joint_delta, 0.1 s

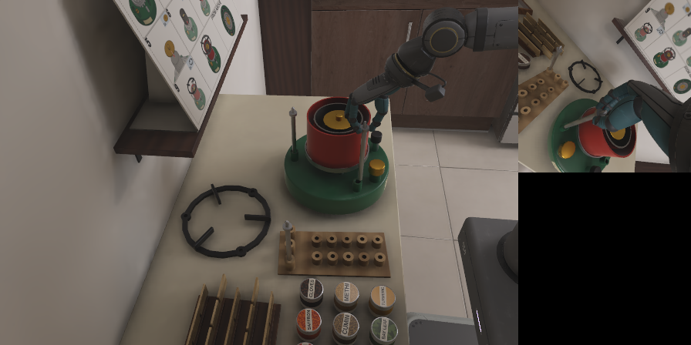R joints -43 -34 -60 118 -22 46 -12, 396 -153 244, 0 0 -100, 100 1 0, 11, tips 12 26 105, 20 50 105, 5 50 106. Torso joints 498. Base. Camera 451 492 775, 17 -68 -71, -98 -16 -9

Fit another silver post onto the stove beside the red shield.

R493504492499501495498489t500511497i499495499m500494497 B500500500
